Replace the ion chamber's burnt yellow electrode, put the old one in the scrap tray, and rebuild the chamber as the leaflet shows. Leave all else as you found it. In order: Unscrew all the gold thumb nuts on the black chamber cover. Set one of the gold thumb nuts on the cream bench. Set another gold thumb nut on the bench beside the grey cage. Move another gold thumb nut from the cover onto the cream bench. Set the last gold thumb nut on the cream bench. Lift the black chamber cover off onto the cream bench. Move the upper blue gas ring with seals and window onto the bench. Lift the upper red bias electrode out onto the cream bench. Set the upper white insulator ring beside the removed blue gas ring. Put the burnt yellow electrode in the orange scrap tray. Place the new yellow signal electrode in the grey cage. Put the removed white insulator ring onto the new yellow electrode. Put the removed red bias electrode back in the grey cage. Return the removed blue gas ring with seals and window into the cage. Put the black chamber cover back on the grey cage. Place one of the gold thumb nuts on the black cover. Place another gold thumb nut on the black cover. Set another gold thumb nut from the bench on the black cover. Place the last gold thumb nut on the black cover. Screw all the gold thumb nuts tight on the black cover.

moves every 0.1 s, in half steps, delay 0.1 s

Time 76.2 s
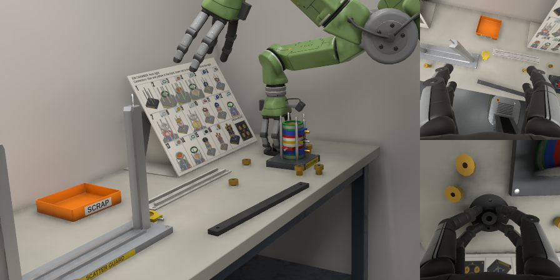C514 R541613693500600500445500417024t518479647i518518647m482518647r482482647e601530648 L492533562457588519540500591126t518574647i518426647m482426647r482574647e578525536

R506426485t500497500i500504500m500504500r500496500
R510408473t500487501i500515501m500516501r500484501
R512400465t500481500i500522500m500523500r500478500
R514400460t500484500i500518500m500519500r500481500
R514402458
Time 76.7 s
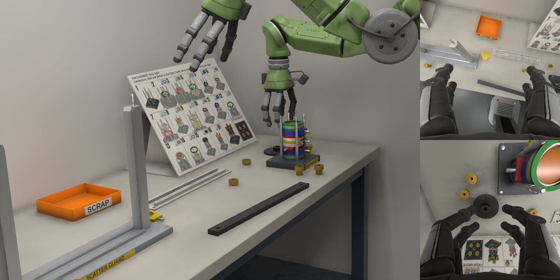C514 R543589686499600501444501417057t518463647i518536647m482535647r482465647e607533641 L492532561457588519540500591126t518574647i518426647m482426647r482574647e578525536

R515406455
R515408451
R519410448
R520416439e515452474
R522434432e525446469
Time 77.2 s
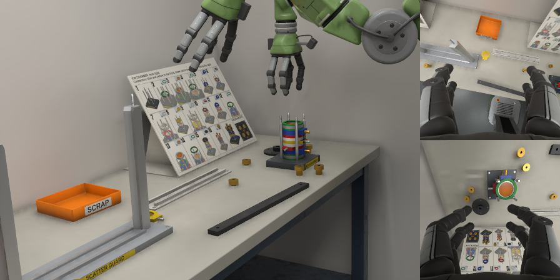C514 R547565672499600501444500417064t518460647i518540647m482540647r482460647e611527635 L492533562457588519540500591126t518574647i518426647m482426647r482574647e578525536

R524484431e532472464
R522538438e536506467
R514578460497500499500e529534478 Le498498501
R506598481
R504604492
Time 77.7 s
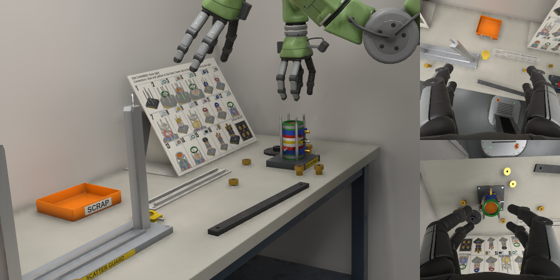C514 R552576659500600500444500417064t518460647i518540647m482540647r482460647e619530627 L492533561457588519540500591126t518574647i518426647m482426647r482574647e578525536

R501596497
R503576497
R503552497t500504500i500497500m500497500r500503500
R504528499t500509500i500491500m500491500r500509500
Rt500512500i500488500m500488500r500512500
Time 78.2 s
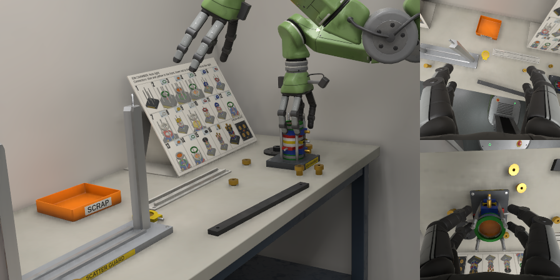C514 R552594658500600500444500417058t518464647i518537647m482537647r482463647e621537626 L492532561457588519540500591126t518574647i518426647m482426647r482574647e578525536

R502500499t500512500i500488500m500488500r500512500
Rt500513500i500488500m500501500r500500499
Rt500513500i500488500r500500499
Rt500508500i500488500m500501499
Rt500501498i500497498m500489498r500508499
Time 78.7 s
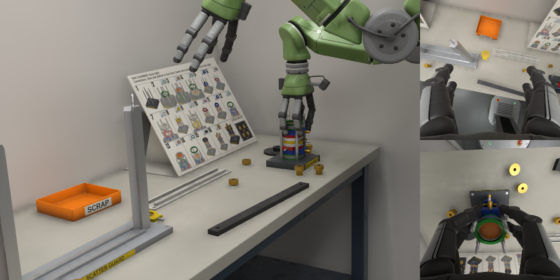C514 R552594658500600500444500417027t518479648i518523648m482536647r482465647e621537626 L492532562457588519540500591126t518574647i518426647m482426647r482574647e578525536

R502500499t500504497i500492496m500483497r500513498
hold
Rt500506498m500487498
R502498499i500494498
R502492499
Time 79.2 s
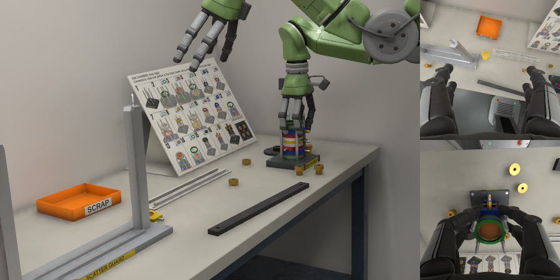C514 R552594658500600500444500417027t518478646i518521646m482533647r482466646e621537626 L492532561457588519540500591126t518574647i518426647m482426647r482574647e578525536

R502480499
R502466499
R502456499
R502450499t500506498i500493498m500486497r500513498
R502454499t500507497i500491497m500484496r500515497
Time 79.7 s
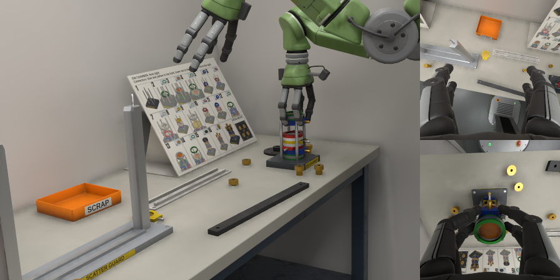C514 R552585658500600500444500417027t518479646i518522646m482533647r482466646e621535626 L492532561457588519540500591126t518574647i518426647m482426647r482574647e578525536

R502464499t500508497i500490497m500483496r500516497
R500480500
hold
R502498499
hold
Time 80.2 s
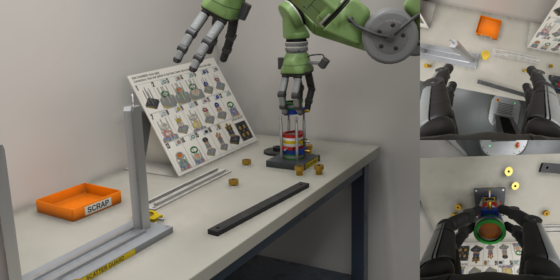C514 R551580658500600500444500417027t518479646i518521646m482533647r482466646e620533627 L492533562457588519540500591126t518574647i518426647m482426647r482574647e578525536

R501496497500498500500
R495488485500492500500
R488482470500486500500
R483484453500480500500
R477492442500476500500
R476504439500474500500
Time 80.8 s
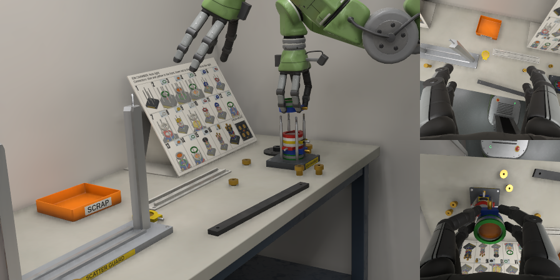C514 R548577651500600500455500411027t518479646i518521646m482533647r482466646e618531624 L492532562457588519540500591126t518574647i518426647m482426647r482574647e578525536

R476514440500474500500
R478526444498474501500
R479536450498474501500
R483544459499476503500
R486552465499476503500
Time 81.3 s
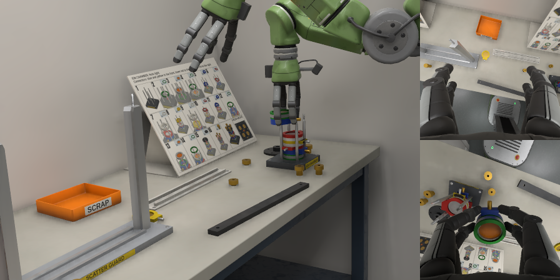C514 R541584636501600500479500402027t518479646i518521646m482533647r482466646e615534621 L492532561457588519540500591126t518574647i518426647m482426647r482574647e578525536

R491558471501474502500
R495560478501474502500
R497562484499474503500
R496564489499474503500
R498566492499474503500
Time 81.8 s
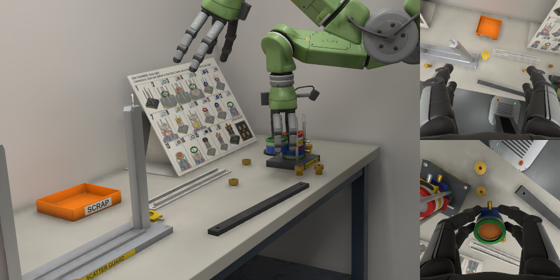C514 R538601629501600500503500400027t518479646i518521646m482533647r482466646e614538619 L492532561457588519540500591126t518574647i518426647m482426647r482574647e578525536

R501562496501476502500
R501552497501482502500
R502538499499488503500
R503520501
R504508501t500505499i500493498m500488498r500512498
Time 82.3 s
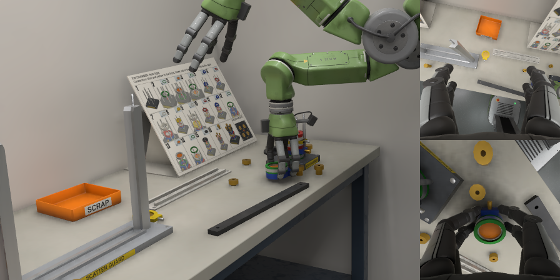C514 R538615628500600500520500402027t518479646i518521646m482533647r482466646e613540619 L491533561457588519540500591126t518574647i518426647m482426647r482574647e578525536

R503502501t500501500i500498500m500497500r500503500
R502502499t500499500i500501500m500501500r500499500
Rt500499500i500501500m500501500r500499500
Rt500498500i500502500m500502500r500498500
Rt500498500i500502500m500502500r500498500
